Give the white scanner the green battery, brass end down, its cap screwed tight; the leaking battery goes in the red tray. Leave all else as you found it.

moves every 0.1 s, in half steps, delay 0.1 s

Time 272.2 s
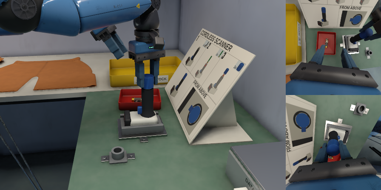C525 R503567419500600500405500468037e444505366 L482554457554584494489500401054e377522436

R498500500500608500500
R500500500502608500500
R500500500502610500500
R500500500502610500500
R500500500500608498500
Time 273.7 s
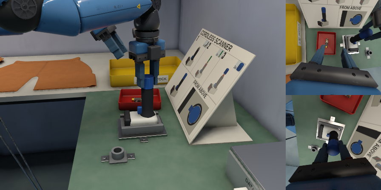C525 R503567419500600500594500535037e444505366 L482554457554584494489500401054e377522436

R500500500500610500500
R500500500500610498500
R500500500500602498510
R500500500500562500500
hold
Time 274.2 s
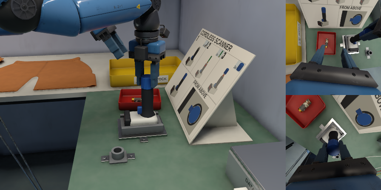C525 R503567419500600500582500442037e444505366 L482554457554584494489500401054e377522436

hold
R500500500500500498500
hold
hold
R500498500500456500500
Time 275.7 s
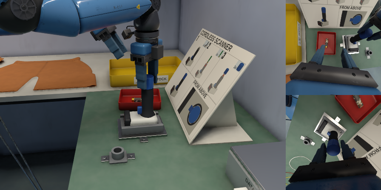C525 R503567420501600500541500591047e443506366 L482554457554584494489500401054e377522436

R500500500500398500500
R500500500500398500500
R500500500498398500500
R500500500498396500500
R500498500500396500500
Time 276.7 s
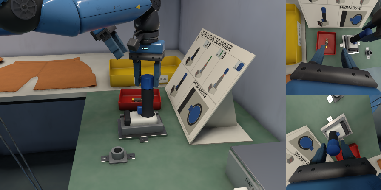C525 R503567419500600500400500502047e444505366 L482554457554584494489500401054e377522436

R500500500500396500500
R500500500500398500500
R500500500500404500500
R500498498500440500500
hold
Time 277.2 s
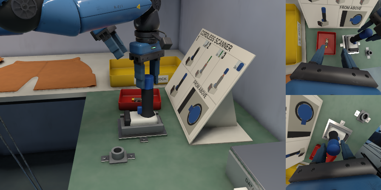C525 R503567420500600500438500422047e444505366 L482554457554584494489500401054e377522436

hold
R498500500500500500460
R498500500500500500460
R500500500500500500460
hold
R500500500500500500463
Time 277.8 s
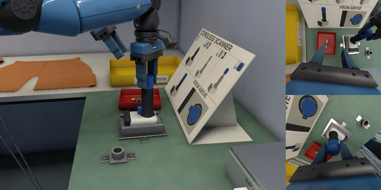C525 R503567419500600500441500420037e444506366 L482554457554584494489500401054e377522436

hold
R500500500500508500500
R500500500500544500500
R500500500500582500500
R500500500500598500500
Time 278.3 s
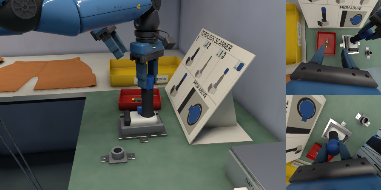C525 R503567419500600500424500435037e444505366 L482554457554584494489500401054e377522436

R500500500500602500500
R500500500500604500500
R500500500500602500500
R500500500500602500500
R500500500500602500500
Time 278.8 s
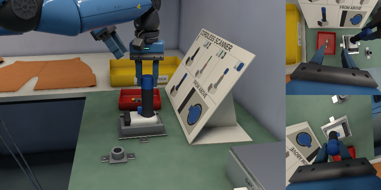C525 R503567419500600500404500527037e444505366 L482554457554584494489500401054e377522436

R500500500500602500500
R500500500500604498500
R500500500500604498500
R500500500500602500500
R500500500500602500500
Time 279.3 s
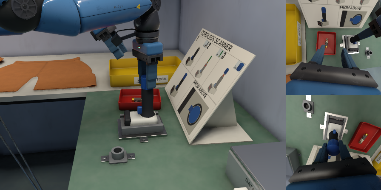C525 R503567419500600500469500595037e444505367 L482554457554584494489500401054e377522436

R500500500500602498500
R500500500500602498500
R500500500500602500500
R500500500500602500500
R500500500500602498500
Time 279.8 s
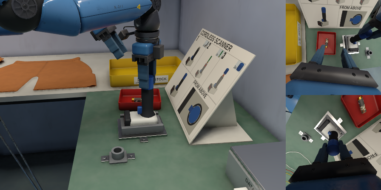C525 R503567419500600500561500579037e444505367 L482554457554584494489500401054e377522436

R500500500500598498500
R500500500500592500500
R500500500500584500500
R500500500500576498500
R500500500500564498500
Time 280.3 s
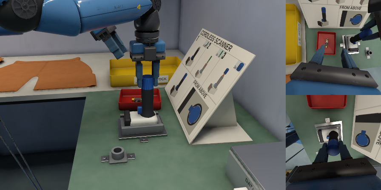C525 R503567419500600500600500506036e444505366 L482554457554584494489500401054e377522436

R500500500500554500500
R500500500500544500500
R500500498500534500500
hold
R498500498500508498500
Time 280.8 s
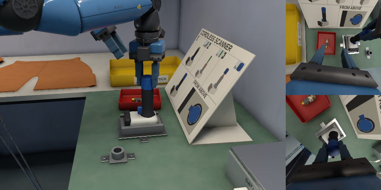C525 R503567420500600500595500469037e444505367 L482554457554584494489500401054e377522436

hold
hold
R500500500500504500524
hold
hold
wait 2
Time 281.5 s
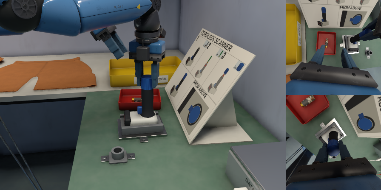C525 R503567420500600500595500467036e444505367 L482554457554584494489500401054e377522436

hold
hold
hold
R500498500
R500492500
R498482500
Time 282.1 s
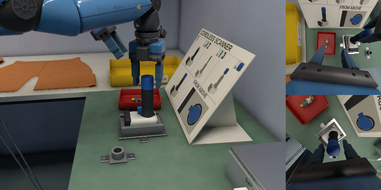C525 R503567419500600500594500466060e444505366 L482554457554584494489500401054e377522436

R498468498
R499456494502500498504
R496452483505498493500
R491454471505494489511
R487460456510492483500
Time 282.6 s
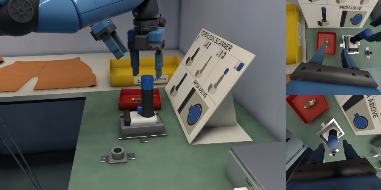C525 R503557417504600502594497467064e440509362 L483554457554584494489500401054e377522436

R486466444513490477508
R485472438513490475500
R483472436513488473507
R481474433513488473500
R483474436511490473506
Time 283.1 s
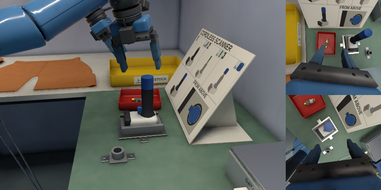C525 R498548401525595516595479475086e422519345 L482554457554584494489500401054e377522436

R485474442509490475500
R488478450509492477500
R492486465506494485500
R495492477503496490500
R497496490
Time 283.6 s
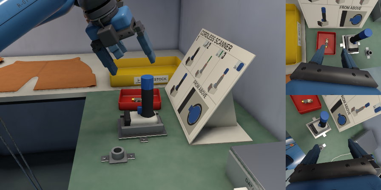C525 R495542388542587526591463480092e408522334 L482553457554584494489500401054e377522436

hold
hold
hold
hold
hold
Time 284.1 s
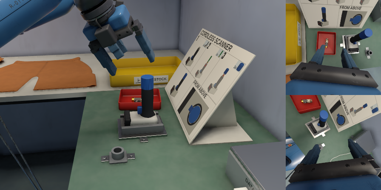C525 R495542388543587526590462480092e407522333 L482554457554584494489500401054e377522436

hold
hold
hold
hold
hold
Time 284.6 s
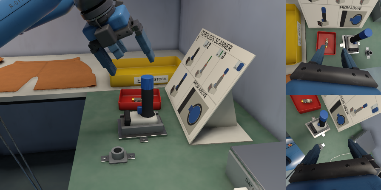C525 R495542388542587526590462480092e407522333 L482554457554584494489500401054e377522436

done
